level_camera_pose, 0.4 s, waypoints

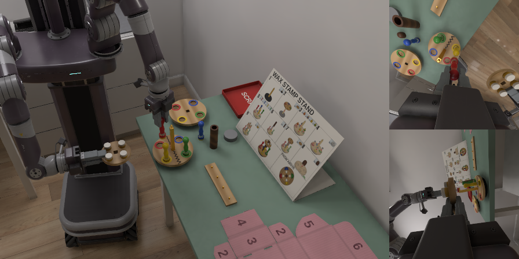R -318 1112 965, 97 0 24, 0 100 0, 11. L -122 1052 1078, 0 100 1, -70 0 -71, 23. Base. Camera 1279, 0 71 70, 100 0 0
R420778491597500524500600500011 L470763519500600501430500429023 B500500500

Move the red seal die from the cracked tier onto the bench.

R420778491597500524500600501000 L482768508500600500430500429000
